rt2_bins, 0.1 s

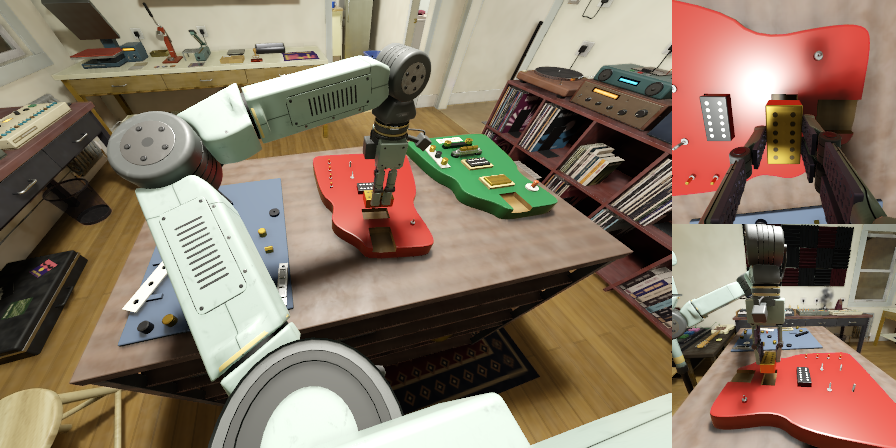R 614 -220 116, 0 0 -100, -99 17 0, 37. Base. Head -14 48. Camera 232 -19 466, 65 -16 -74, -24 -97 0

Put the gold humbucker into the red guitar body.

0 128 128 125 128 128 128 197 128 128 128 128 128
